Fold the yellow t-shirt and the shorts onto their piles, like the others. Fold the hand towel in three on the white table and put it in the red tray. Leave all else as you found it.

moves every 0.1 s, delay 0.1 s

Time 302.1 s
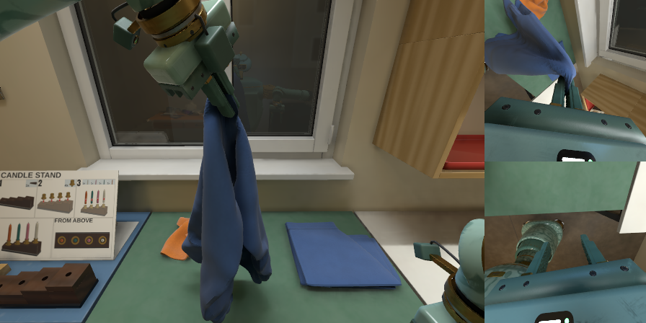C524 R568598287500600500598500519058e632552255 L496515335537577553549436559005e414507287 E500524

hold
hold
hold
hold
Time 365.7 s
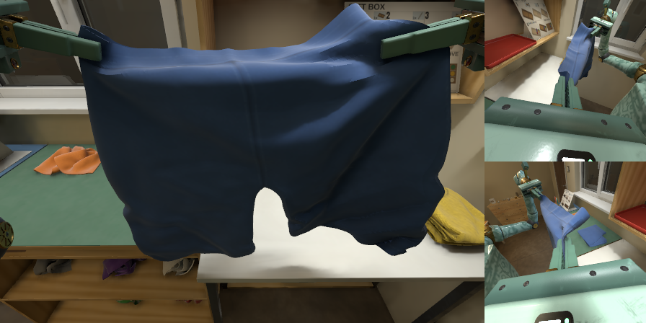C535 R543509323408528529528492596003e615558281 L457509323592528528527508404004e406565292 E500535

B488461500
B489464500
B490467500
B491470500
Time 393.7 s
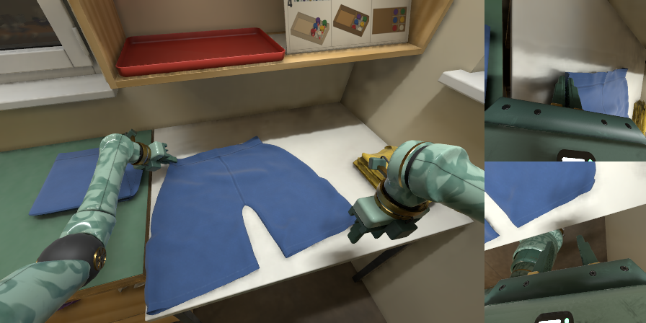C545 R565610300500600501598499519043e624570259 L440635384541573554585447506004e427595282 E500546

L493499498500496500500 B494516481
L493500498500496500500e503505496 B494517481
L494500498500496500500 B493517481
L494500498500496500500 B493517481
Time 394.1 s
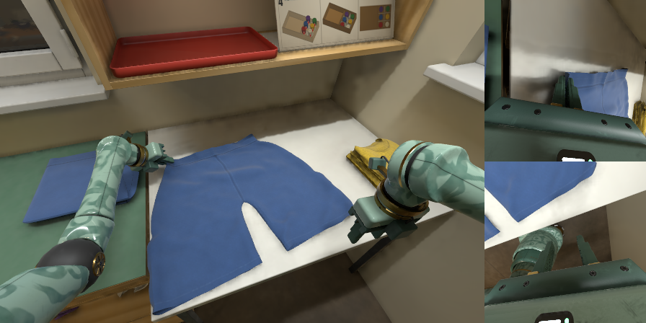C545 R565610300500600501598500519043e624569259 L437634383538573556584447511004e427597280 E500546

L493498498501496501500 B494517481
L493499498500496501500 B494517481
L493500498500496500500 B494516481
L494500497500496500500 B494517480
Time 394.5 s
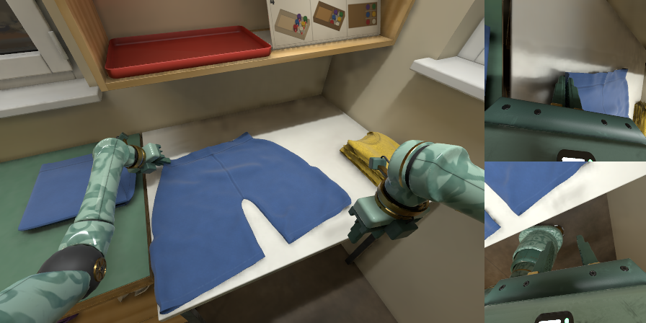C545 R565610300500600501598499519043e625569261 L434634383535573558584448516004e427598279 E500546

L494500497500497500500 B493517480
L494500497500497500500 B493516481
L494499497500496500500 B494516481
L494499497500496500500 B494516482
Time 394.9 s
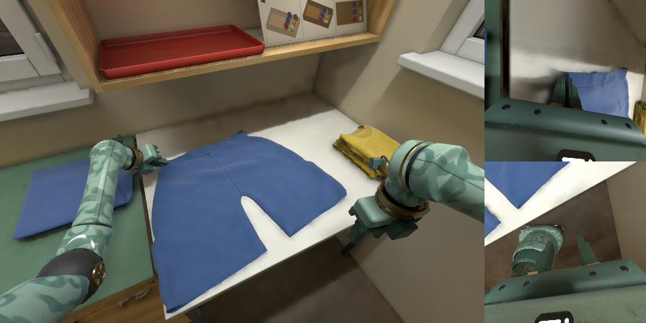C545 R565610300500600501598499519043e624569260 L431634382532573560583448520004e426600277 E500546

L494500497500496500500 B494516482
L494500496500496500500 B494516482
L495499497500497500500 B494516482
L495499498500497500500 B494515482
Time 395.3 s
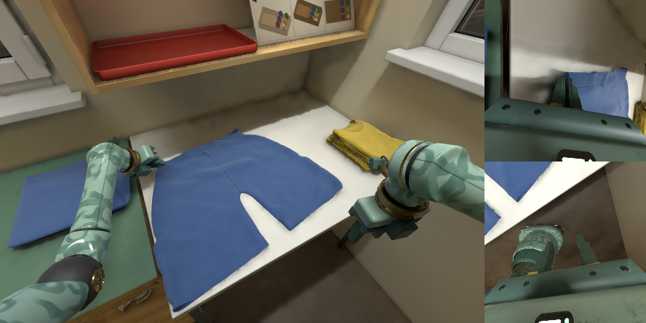C545 R565610300500600501598499519043e625569261 L429634381528573562581447525004e427601275 E500546

L494499497500496500500 B494515482
L495500497500496500500 B495515483
L495500497500497500500 B495514484
L495500497500497500500 B495514484
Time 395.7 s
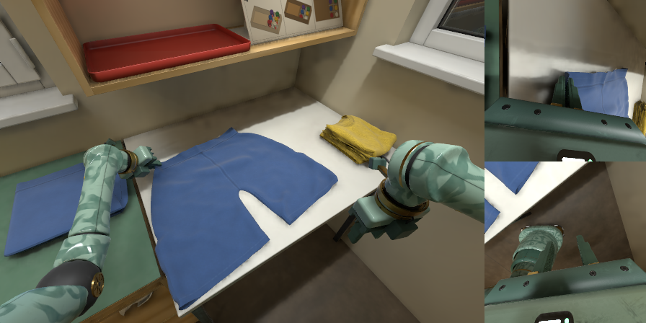C545 R565610300500600501598499519043e624569260 L427634379525573563580447529004e426602273 E500546

L495499497500497501500 B495514484
L495499497500497501500 B495513485
L496500497500497500500 B495512486
L497500497500497500500 B495512486
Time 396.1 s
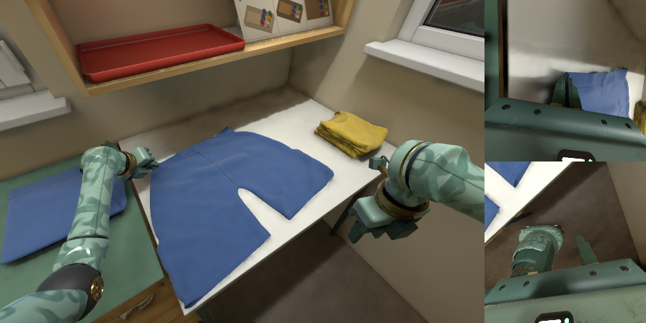C545 R565610300500600501598499519043e625569261 L425634378522573564579448532004e427603272 E500546

L496499497500497500500 B495512486
L495499497 B496512487
L496499497500498500500 B496511488
L497500498500497500500 B496510488
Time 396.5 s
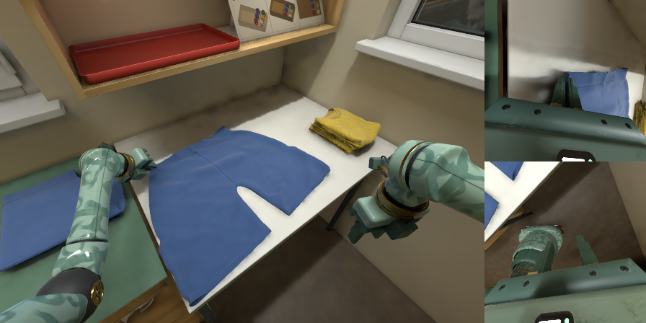C545 R565610300500600501598499519043e625569261 L423634377520573565577448535004e427604271 E500546

L497500498 B496509489
L497499498500498500500 B496509489
L497500497500498500500 B497509490
L498500497500498500500 B497508491
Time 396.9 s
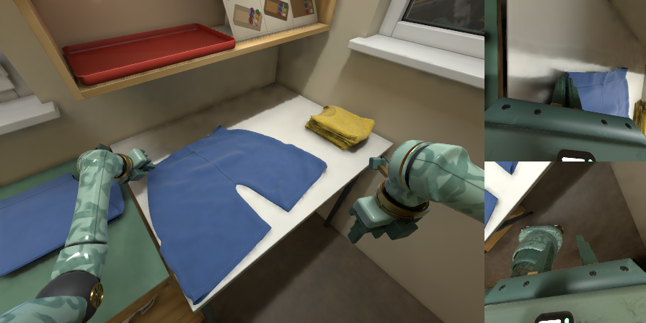C545 R565610300500600501598499519043e625569261 L422634376518573566576447538004e427605270 E500546

L497500498500498500500 B497507492
B497507492
L498499499500499500500 B498506493
L498499498500499500500 B498505494
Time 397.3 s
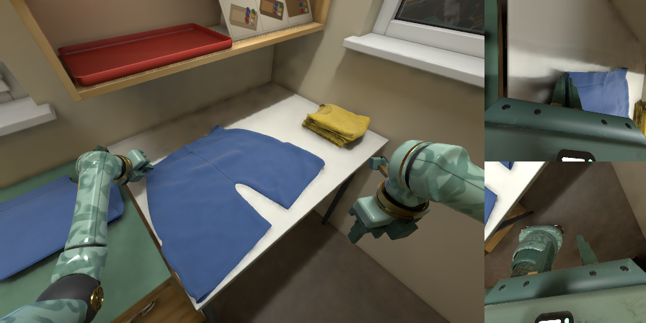C545 R565610300500600501598499519043e624569260 L421634376516573566575447540004e427605269 E500546

L499499498500499500500 B498505495
L499499499500499500500 B498504495
L498500499500499500500 B499503496
L499500499 B499503497
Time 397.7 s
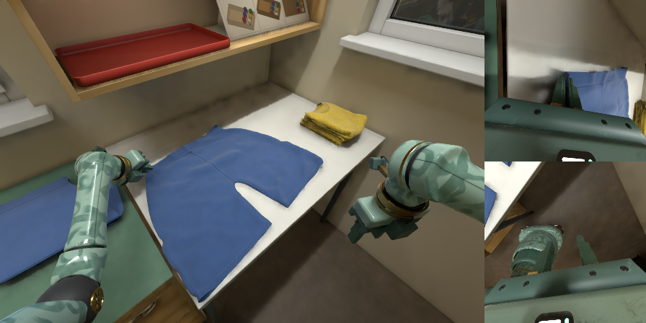C545 R565610300501600501598499519043e625569261 L420634375515573566575447541004e427606268 E500546

B499503497
L499499499500499500500
hold
hold
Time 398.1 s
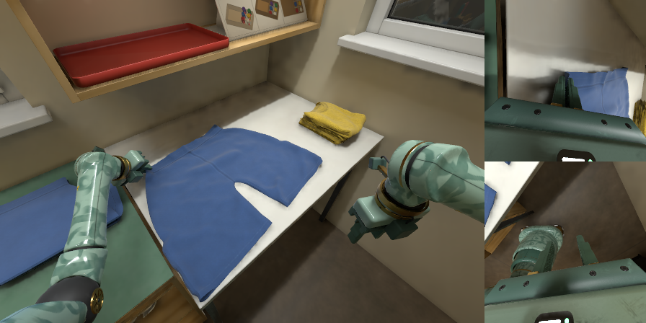C545 R565610300501600501598499519043e625569261 L420634375514573567574447542004e427606268 E500546

hold
hold
R495499500500498500500
R488499500500496500500
